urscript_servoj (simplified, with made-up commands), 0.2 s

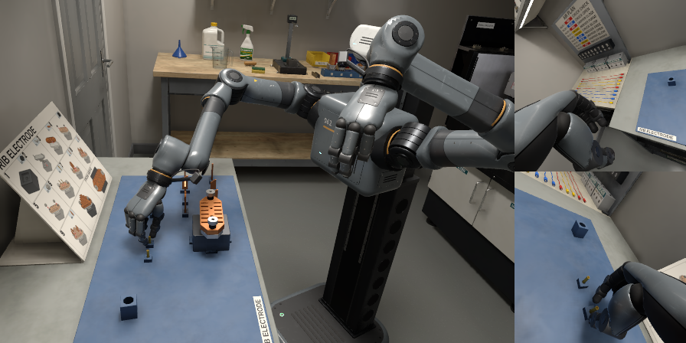R joints 97 39 -103 78 83 -36 44, 723 -15 41, 0 0 -100, 90 43 0, 5, tips 17 31 123, 25 62 125, 6 44 75, -13 40 67. L joints 139 106 -100 121 92 -97 64, 474 355 375, -1 0 -100, -88 -47 1, 35, tips 17 -21 124, 26 -72 125, 6 -72 124, -13 -40 67. Torso joints 585. Base. Camera 938 779 650, -49 -74 -45, -85 51 9
right: servoj([1.6984, 0.6787, -1.7992, 1.3626, 1.4476, -0.6368, 0.7628])
right: rq_move(241)
right: set_thumb([0.017, 0.031, 0.123])
right: set_index([0.025, 0.062, 0.125])
right: set_middle([0.006, 0.044, 0.075])
right: set_ring([-0.013, 0.040, 0.067])
left: servoj([2.4246, 1.8470, -1.7437, 2.1074, 1.6121, -1.6970, 1.1209])
left: rq_move(163)
left: set_thumb([0.017, -0.021, 0.124])
left: set_index([0.026, -0.072, 0.125])
left: set_middle([0.006, -0.072, 0.124])
left: set_ring([-0.013, -0.040, 0.067])
set_torso([0.585])
set_base([0.000, 0.000, 0.0000])

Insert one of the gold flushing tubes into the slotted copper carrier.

right: servoj([1.6973, 0.6770, -1.7990, 1.3601, 1.4483, -0.6362, 0.7618])
right: set_thumb([0.017, 0.032, 0.123])
right: set_index([0.025, 0.061, 0.125])
left: set_thumb([0.017, -0.021, 0.123])
set_base([0.000, 0.000, 0.0002])
